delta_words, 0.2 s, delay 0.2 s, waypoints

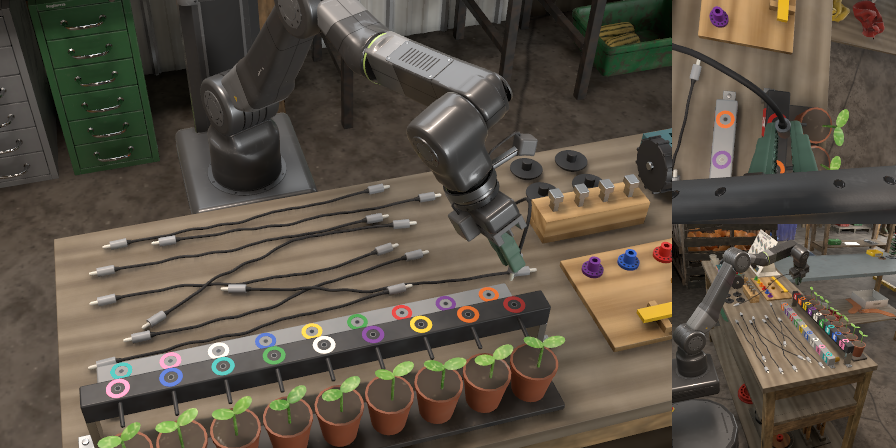R 229 867 862, 46 88 -10, 38 -30 -88, 12. Base. Camera 1056, -1 68 73, 100 1 0

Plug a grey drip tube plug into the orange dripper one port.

R left 56 down 24 near 23 tipaway 17 cw 16 tipright 13 close 12 B500500500
